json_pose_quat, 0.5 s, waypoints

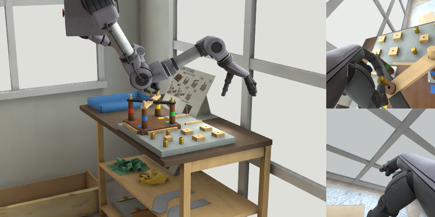R 586 -209 1235, 0 0 -100, 100 0 0, 96, tips 15 -12 123, 26 105 124, 5 106 125, -16 106 122, -40 102 103. L 334 535 1061, 0 0 -100, -87 50 0, 6, tips 14 -30 108, 22 -58 110, 5 -45 62, -12 -42 56, -28 -40 51. Base. Camera -13 -2114 1716, 15 95 -27, 99 -15 0
{"right": {"position": [0.586, -0.209, 1.235], "rotation": [0.000, -0.707, -0.707, 0.000], "gripper": 0.096, "thumb": [0.015, -0.012, 0.123], "index": [0.026, 0.105, 0.124], "middle": [0.005, 0.106, 0.125], "ring": [-0.016, 0.106, 0.122], "little": [-0.040, 0.102, 0.103]}, "left": {"position": [0.334, 0.535, 1.061], "rotation": [0.001, 0.500, -0.866, -0.001], "gripper": 0.006, "thumb": [0.014, -0.030, 0.108], "index": [0.022, -0.058, 0.110], "middle": [0.005, -0.045, 0.062], "ring": [-0.012, -0.042, 0.056], "little": [-0.028, -0.040, 0.051]}, "base": [0.000, 0.000, 0.000]}

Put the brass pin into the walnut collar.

{"right": {"position": [0.586, -0.210, 1.235]}, "left": {"position": [0.333, 0.540, 1.057], "rotation": [0.002, 0.500, -0.866, -0.002], "gripper": 0.000, "thumb": [0.016, -0.035, 0.107], "index": [0.021, -0.052, 0.107], "little": [-0.027, -0.039, 0.052]}}
